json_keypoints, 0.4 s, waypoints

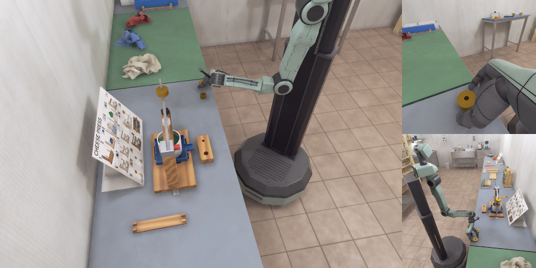R 195 -494 874, 7 -63 -77, -99 -11 0, 40, tips 20 16 149, 19 97 150, 8 53 90, -13 48 80. Base. Camera 1307 311 1969, -53 -39 -75, -58 82 -3
{"arm": {"points": [186.4, -418.3, 967.1, 224.5, -490.5, 874.2, 165.0, -496.9, 874.0], "thumb": [19.5, 15.8, 148.7], "index": [19.4, 96.8, 149.7], "middle": [8.0, 52.5, 89.8], "ring": [-13.5, 48.3, 80.0]}, "base": [0.0, 0.0, 0.000]}

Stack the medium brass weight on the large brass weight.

{"arm": {"points": [186.1, -419.7, 963.4, 222.4, -492.0, 870.4, 166.8, -498.1, 870.2], "thumb": [19.5, 19.3, 148.7], "index": [19.4, 93.3, 149.7], "middle": [8.0, 52.5, 90.1], "ring": [-13.5, 48.3, 80.3]}, "base": [0.1, 0.0, 0.000]}
